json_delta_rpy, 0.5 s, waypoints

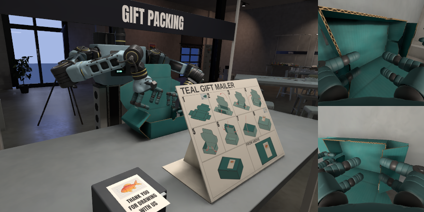R 532 -123 129, 3 35 -94, -1 -94 -35, 32, tips 19 -26 113, 19 23 112, -19 23 113, -19 -23 113. L 494 38 80, -1 -69 -73, -1 -73 69, 38, tips 19 27 112, 19 -27 111, -19 -28 112, -19 27 111. Base. Camera 1175 -595 349, -75 61 -26, 62 78 3

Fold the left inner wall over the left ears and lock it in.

{"right": {"position": {"x": -43.6, "y": -80.2, "z": -43.1}, "rotation": {"roll": 40.5, "pitch": 0.3, "yaw": 0.6}, "grip": 0.38, "thumb": {"thumb_x": 0.0, "thumb_y": -3.8, "thumb_z": 0.7}, "index": {"index_x": 0.0, "index_y": 7.0, "index_z": 1.6}, "middle": {"middle_x": 0.0, "middle_y": 7.2, "middle_z": 0.8}, "ring": {"ring_x": 0.0, "ring_y": -7.0, "ring_z": 0.8}}, "left": {"position": {"x": 0.7, "y": -0.5, "z": -9.5}, "rotation": {"roll": -1.4, "pitch": 0.7, "yaw": -0.4}, "grip": 0.39, "thumb": {"thumb_x": 0.0, "thumb_y": -0.5, "thumb_z": -0.3}, "index": {"index_x": 0.0, "index_y": -11.9, "index_z": 4.0}, "middle": {"middle_x": 0.0, "middle_y": -9.0, "middle_z": 2.0}, "ring": {"ring_x": 0.0, "ring_y": 0.8, "ring_z": 0.0}}, "base": {"forward": 0.4, "left": 0.2, "turn_left": 0.0}}
